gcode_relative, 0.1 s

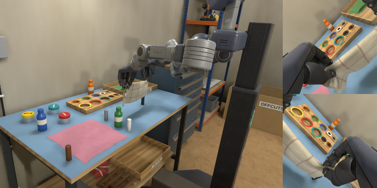R 397 153 194, 12 0 -99, 96 24 11, 3, tips 15 34 123, 21 47 124, 4 55 124, -12 47 122, -28 49 109. L 390 331 189, 12 0 -99, -96 24 -11, 0, tips 15 -43 125, 20 -56 125, 3 -51 126, -12 -47 122, -27 -49 110. Base. Camera -238 1110 501, 54 -78 -33, -81 -59 7

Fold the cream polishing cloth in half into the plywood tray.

T1 G91 G1 X1.7 Y-6.7 Z7.2 A-0.3 B-0.8 C0.1 S0.0
T2 G91 G1 X2.8 Y-5.7 Z5.0 A-0.1 B-0.7 C0.0 S0.0
